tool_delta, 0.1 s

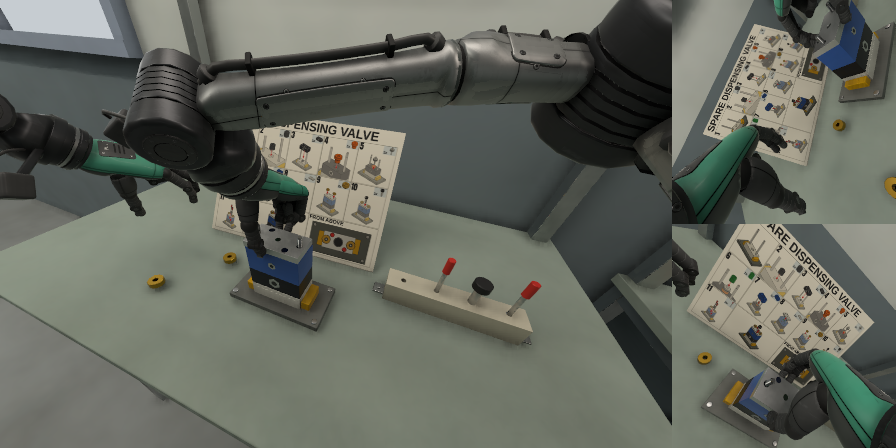R -84 235 279, 3 100 -2, 34 1 94, 48, tips 16 15 124, 23 78 125, 7 78 125, -10 43 56, -22 41 51. L -314 247 381, -9 93 35, -84 12 -53, 76, tips 15 -2 127, 24 -92 125, 6 -94 125, -10 -40 66, -21 -39 59. Base. Head -16 22. Camera 377, 4 59 81, 100 -7 0

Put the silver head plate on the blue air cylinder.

R499500488500500500503t500498500i500503500m500502500r500500500l501499501 L536469501496511488488t500497498i500509500m500512500r500500500l500500500 B500500500
